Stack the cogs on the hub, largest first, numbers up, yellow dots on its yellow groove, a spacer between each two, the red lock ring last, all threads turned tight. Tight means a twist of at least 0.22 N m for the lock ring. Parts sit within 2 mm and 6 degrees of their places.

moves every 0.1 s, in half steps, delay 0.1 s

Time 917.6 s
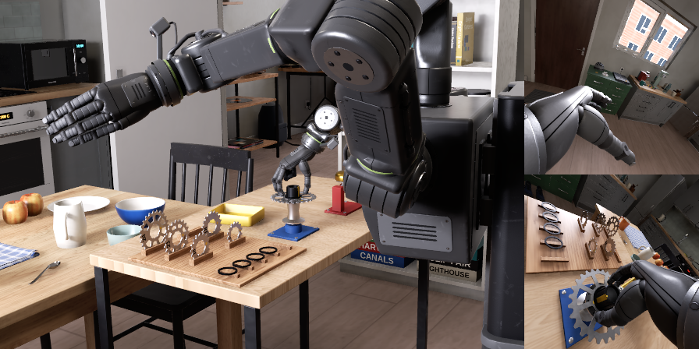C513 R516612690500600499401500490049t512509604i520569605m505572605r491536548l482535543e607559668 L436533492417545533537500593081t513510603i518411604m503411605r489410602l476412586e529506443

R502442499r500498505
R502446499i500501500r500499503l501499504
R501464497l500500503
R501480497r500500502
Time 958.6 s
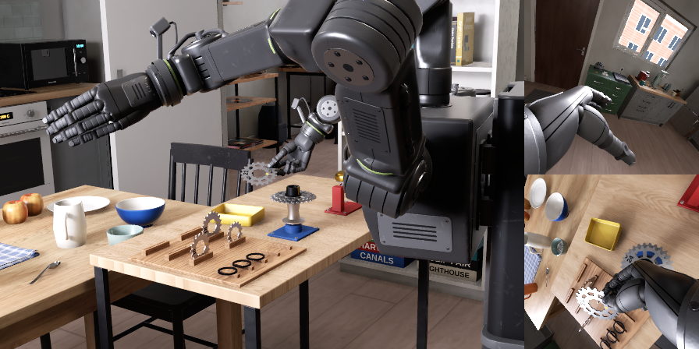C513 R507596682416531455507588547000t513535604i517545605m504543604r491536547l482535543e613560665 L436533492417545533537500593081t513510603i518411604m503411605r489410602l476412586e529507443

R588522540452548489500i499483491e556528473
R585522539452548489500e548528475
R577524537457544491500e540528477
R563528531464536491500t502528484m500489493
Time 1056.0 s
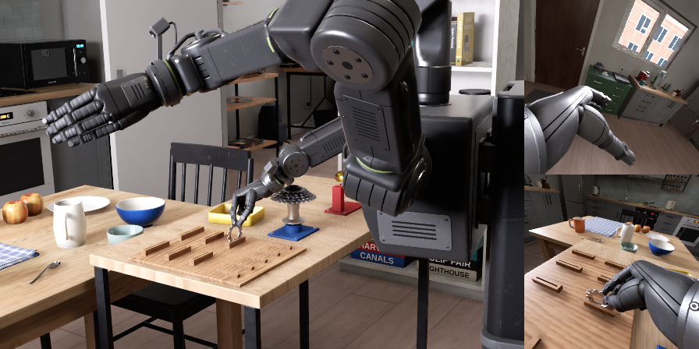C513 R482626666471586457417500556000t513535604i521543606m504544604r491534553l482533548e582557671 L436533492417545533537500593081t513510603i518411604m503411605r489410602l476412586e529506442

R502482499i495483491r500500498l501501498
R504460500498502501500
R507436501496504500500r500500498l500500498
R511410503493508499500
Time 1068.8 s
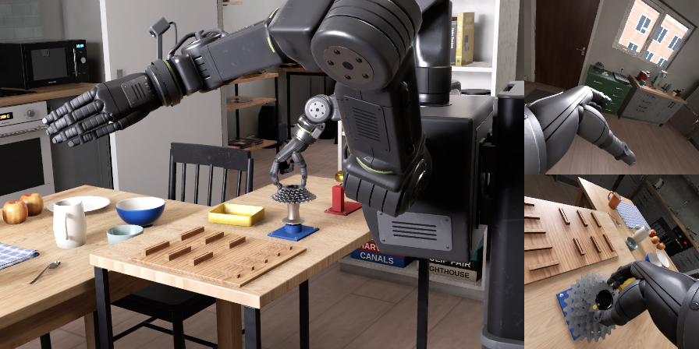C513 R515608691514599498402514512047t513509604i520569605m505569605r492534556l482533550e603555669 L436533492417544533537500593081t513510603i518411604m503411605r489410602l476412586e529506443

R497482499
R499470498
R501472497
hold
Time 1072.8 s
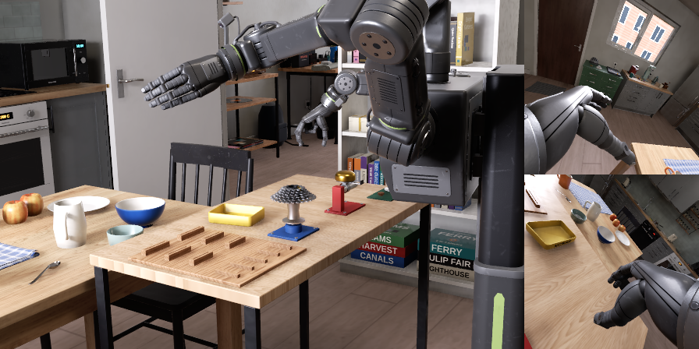C513 R533597768500600500403500524054t513506605i520573605m505573605r492534556l482533550e628557744 L455533569417545533537500593081t513510603i518411604m503411605r489410602l476412586e547506519

hold
hold
hold
hold
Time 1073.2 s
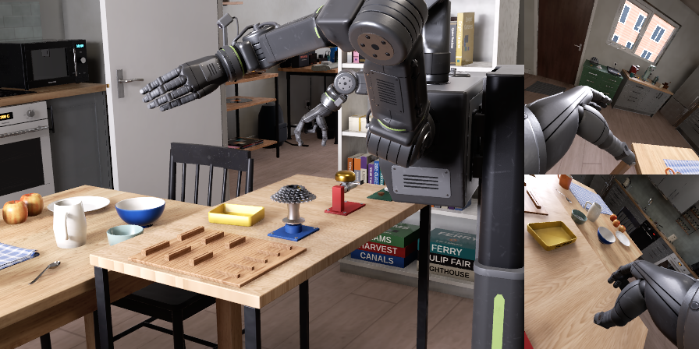C513 R533597768500600500403500524054t513506605i520573605m505573605r492534556l482533550e628557744 L455533569417544533537500593081t513510603i518411604m503411605r489410602l476412586e547506520

R501496497
hold
hold
hold
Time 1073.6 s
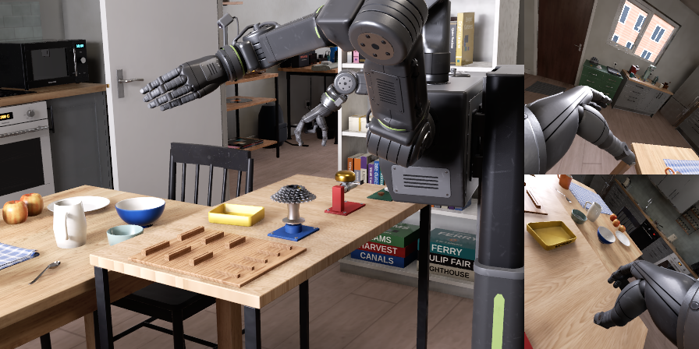C513 R533597768500600500403500524054t513506605i520573605m505573605r492534556l482533550e628557744 L455533569417545533537500593081t513510603i518411604m503411605r489410602l476412586e547506520

R514504515
R531510534
R554526562
R571542581
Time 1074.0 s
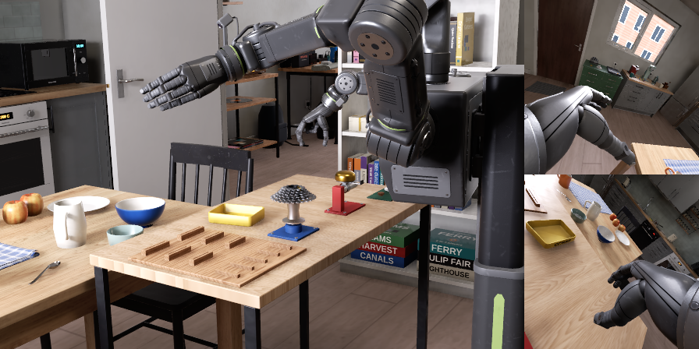C513 R536598771500600500403500524054t513506605i520573605m505573605r492534556l482533550e630558743 L454533569417545533537500593081t513510603i518411604m503411605r489410602l476412586e547506520

R582556593
R582564595
R579576592
R573584586
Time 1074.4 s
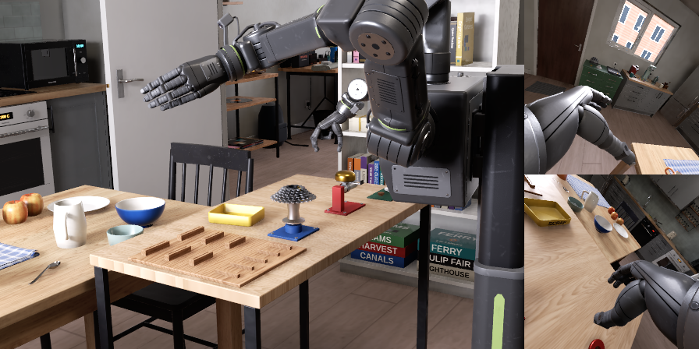C513 R548607785500600499403500524054t513506605i520573605m505573605r492534556l482533550e633560742 L455533569417544533537500593081t513510603i518411604m503411605r489410602l476412586e547506520

R566590576
R558588565
R541574544
R524554526
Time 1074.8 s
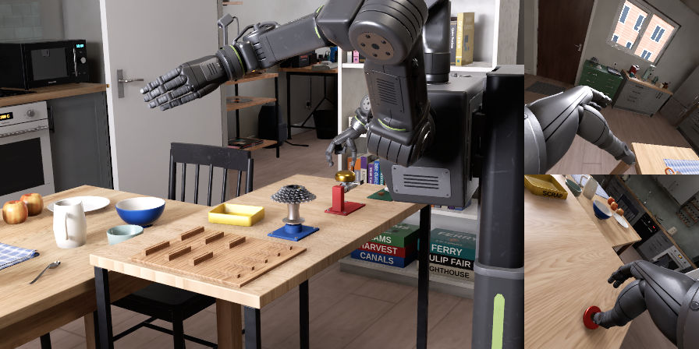C513 R560624800500600499403500524054t513506605i520573605m505573605r492534556l482533550e630560743 L455533569417545533537500593081t513510603i518411604m503411605r489410602l476412586e547506520

R509528509
R503510501
hold
hold
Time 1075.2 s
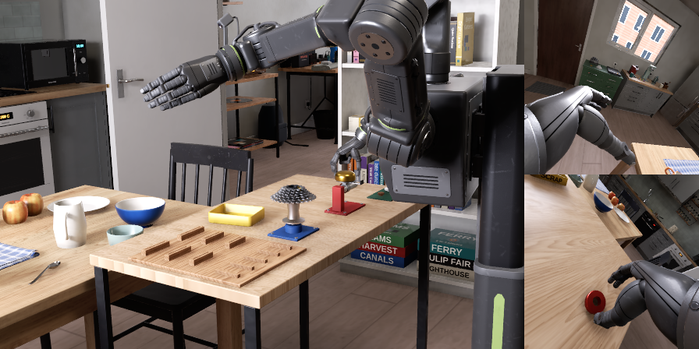C513 R562629802500600500403500524054t513506605i520573605m505573605r492534556l482533550e628560744 L455533569417545533537500593081t513510603i518411604m503411605r489410602l476412586e547506520

R501498497
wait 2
R501512497
R500524496500502500500
R500536496
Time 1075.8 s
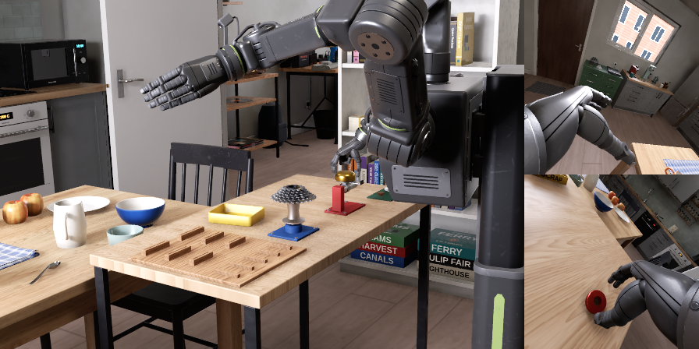C513 R562630802500600500403500524054t513506605i520573605m505573605r492534556l482533550e628560744 L455533569417544533537500593081t513510603i518411604m503411605r489410602l476412586e547506520

R498538496
R501532497
R502524499
R501514497
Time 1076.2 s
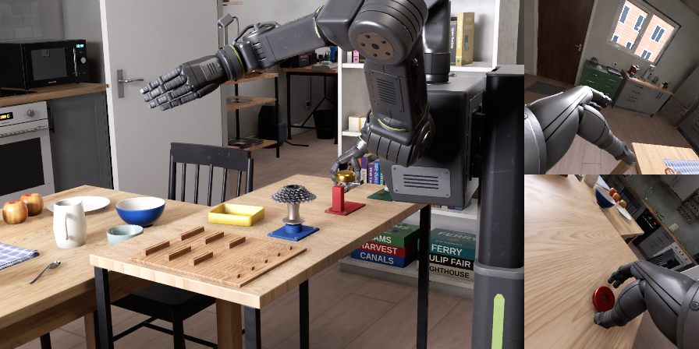C513 R562637802500600500403500525054t513506605i520573605m505573605r492534556l482533550e624561745 L455533569417545533537500593081t513510603i518411604m503411605r489410602l476412586e547506520

hold
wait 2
Rt500503500i500497500m500497500
Rt500508500i500492500m500492500
Rt500504500i500499500m500498500
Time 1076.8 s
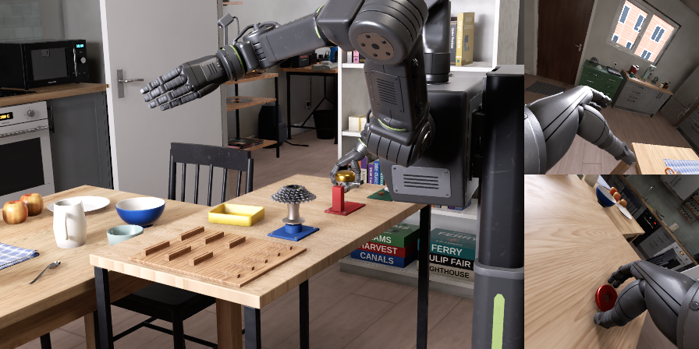C513 R562638802500600500403500525051t513507605i520571605m505571605r492534556l482533550e624561745 L455533569417544533537500593081t513510603i518411604m503411605r489410602l476412586e547506520

Rt500514499i499494500m500494499r500500498l500500499
Rt500503500i500496500m500496500r499500500l500499500
Rt500503500m500495500
Rt500506499
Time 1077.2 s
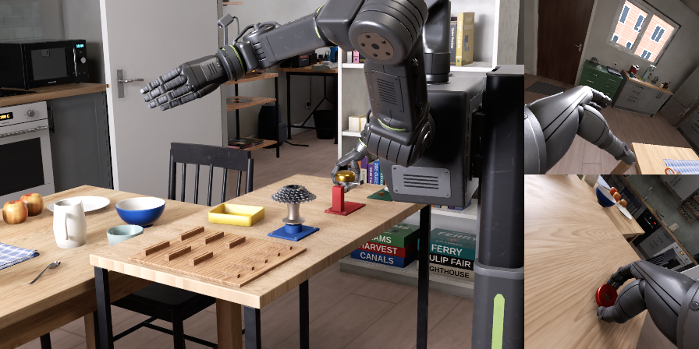C513 R562638802500600500403500525038t513515605i520566606m505566605r491534555l482533550e624561745 L455533569417545533537500593081t513510603i518411604m503411605r489410602l476412586e547506520

Rt501520496i499492499m500493498r500500498l500501498
Rt503530490i499487497m500488496l501500498
Rt502526492i499488497l501500498
Rt502523493i499487497r500500498l501500498
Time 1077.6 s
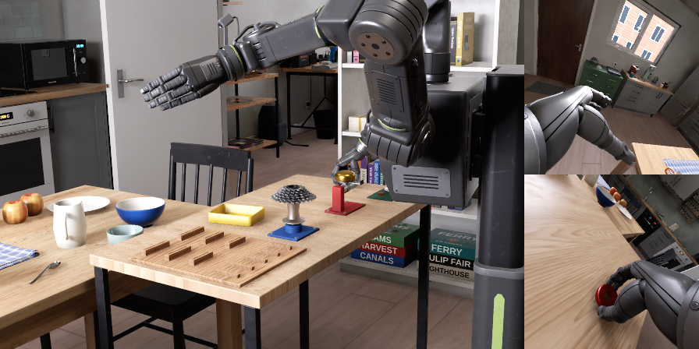C513 R562638802500600500403500525035t513517604i520565606m505565605r491534554l482533548e624561745 L455533569417545533537500593081t513510603i518411604m503411605r489410602l476412586e547506520

Rt501519495i498488498m499489497r500500498
Rt501517496i498490499m499491498r500500498l500500498
Rt501514497i498492499m500492498r500500498l500500498
R502496499t501511498i499494499m500494499r500500498
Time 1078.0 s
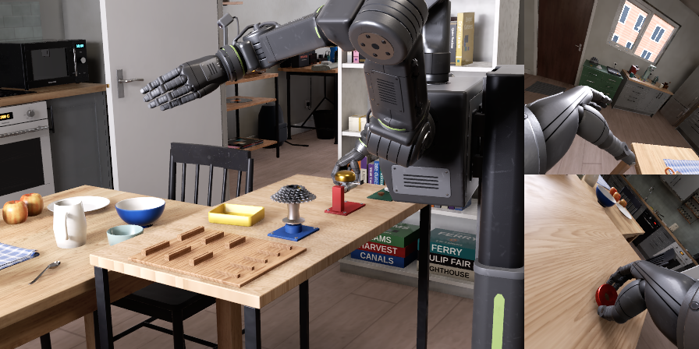C513 R562638802500600500403500525035t513517604i520565605m505565605r491533552l482533546e624561745 L455533569417545533537500593081t513510603i518411604m503411605r489410602l476412586e547506520

R501490497t501509498m501495499r500500498l500501498
R501478497i500495499r500501498
R498452492502496499500t500511498i500494499m500494499r500501498
R495426482500492500500t501515497i499493499m500493498l500501499
